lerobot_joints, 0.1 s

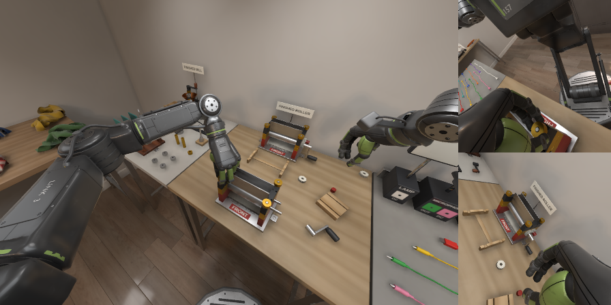R joints 126 73 -111 121 78 -72 50, 453 -307 234, 0 0 -100, 100 0 0, 16, tips 15 31 124, 24 62 125, 7 62 125, -10 41 66, -22 39 60. L joints 86 23 -83 77 122 -96 -90, 433 53 141, 0 -1 -100, 85 53 -1, 14, tips 21 -32 123, 25 -62 125, 5 -60 124, -10 -40 59, -21 -39 54. Torso joints 434. Base. Camera 108 4 550, 74 6 -67, 8 -100 0
{"right_j1.pos": 126.0, "right_j2.pos": 73.5, "right_j3.pos": -110.7, "right_j4.pos": 121.2, "right_j5.pos": 77.6, "right_j6.pos": -71.8, "right_j7.pos": 50.0, "right_grip.pos": 17, "right_thumb_x.pos": 15.4, "right_thumb_y.pos": 31.2, "right_thumb_z.pos": 123.9, "right_index_x.pos": 23.9, "right_index_y.pos": 62.5, "right_index_z.pos": 125.4, "right_middle_x.pos": 6.7, "right_middle_y.pos": 61.9, "right_middle_z.pos": 125.4, "right_ring_x.pos": -9.7, "right_ring_y.pos": 40.6, "right_ring_z.pos": 65.7, "right_little_x.pos": -21.6, "right_little_y.pos": 39.2, "right_little_z.pos": 59.6, "left_j1.pos": 85.9, "left_j2.pos": 22.9, "left_j3.pos": -82.6, "left_j4.pos": 77.4, "left_j5.pos": 122.4, "left_j6.pos": -95.8, "left_j7.pos": -90.2, "left_grip.pos": 14, "left_thumb_x.pos": 21.4, "left_thumb_y.pos": -32.1, "left_thumb_z.pos": 123.2, "left_index_x.pos": 25.4, "left_index_y.pos": -61.7, "left_index_z.pos": 124.9, "left_middle_x.pos": 5.1, "left_middle_y.pos": -59.7, "left_middle_z.pos": 123.9, "left_ring_x.pos": -9.6, "left_ring_y.pos": -40.1, "left_ring_z.pos": 59.4, "left_little_x.pos": -21.0, "left_little_y.pos": -39.5, "left_little_z.pos": 54.0, "t1.pos": 434.3, "forward.pos": 0.0, "left.pos": 0.0, "turn_left.pos": 0.0}

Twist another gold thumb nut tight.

{"right_j1.pos": 126.1, "right_j2.pos": 73.4, "right_j3.pos": -110.7, "right_j4.pos": 121.3, "right_j5.pos": 77.6, "right_j6.pos": -71.8, "right_j7.pos": 50.1, "right_grip.pos": 17, "right_thumb_x.pos": 15.4, "right_thumb_y.pos": 31.2, "right_thumb_z.pos": 123.9, "right_index_x.pos": 23.9, "right_index_y.pos": 62.6, "right_index_z.pos": 125.4, "right_middle_x.pos": 6.8, "right_middle_y.pos": 61.8, "right_middle_z.pos": 125.5, "right_ring_x.pos": -9.7, "right_ring_y.pos": 40.8, "right_ring_z.pos": 65.2, "right_little_x.pos": -21.4, "right_little_y.pos": 39.2, "right_little_z.pos": 59.7, "left_j1.pos": 86.2, "left_j2.pos": 20.7, "left_j3.pos": -82.7, "left_j4.pos": 75.4, "left_j5.pos": 122.0, "left_j6.pos": -100.2, "left_j7.pos": -95.1, "left_grip.pos": 0, "left_thumb_x.pos": 18.2, "left_thumb_y.pos": -67.5, "left_thumb_z.pos": 105.9, "left_index_x.pos": 20.7, "left_index_y.pos": -41.4, "left_index_z.pos": 116.2, "left_middle_x.pos": 5.2, "left_middle_y.pos": -44.7, "left_middle_z.pos": 115.7, "left_ring_x.pos": -9.7, "left_ring_y.pos": -40.7, "left_ring_z.pos": 57.6, "left_little_x.pos": -21.0, "left_little_y.pos": -40.4, "left_little_z.pos": 52.1, "t1.pos": 434.4, "forward.pos": -0.2, "left.pos": 0.0, "turn_left.pos": 0.0}
